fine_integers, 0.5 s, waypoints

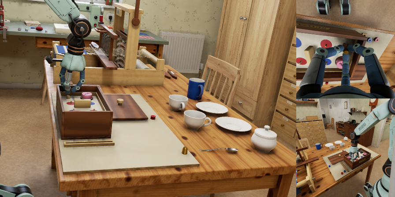R 295 40 109, -8 13 -99, 50 86 8, 12, tips 0 -13 145, 12 7 145, -12 7 145. Base. Camera -51 -1200 524, 47 83 -31, 88 -45 12
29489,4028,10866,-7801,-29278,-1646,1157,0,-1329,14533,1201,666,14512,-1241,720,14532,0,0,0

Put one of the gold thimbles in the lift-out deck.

29521,4086,10706,-7681,-29304,-1655,0,0,359,13547,-997,-525,13019,1121,-509,12853,-11,3,0
